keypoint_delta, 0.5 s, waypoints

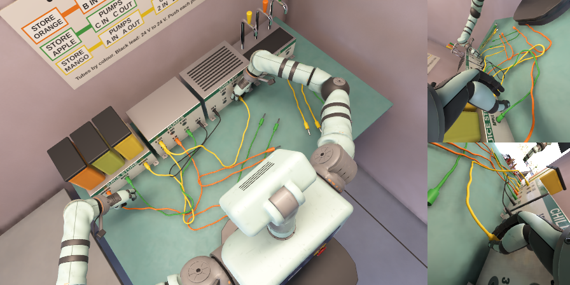R 2 1054 650, -8 99 10, -82 -1 -58, 10, tips 14 27 104, 18 49 105, 4 50 105. L -400 956 195, -7 99 10, -77 1 -64, 20, tips 12 -23 105, 18 -55 105, 3 -56 105. Base. Camera 1104, -10 92 39, 99 10 0

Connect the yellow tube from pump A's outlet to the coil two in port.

R500500498507500505493500495t500495500i500504500m500505500 L500501500497500497504500503t500500500i500500500m500500500 B500500500
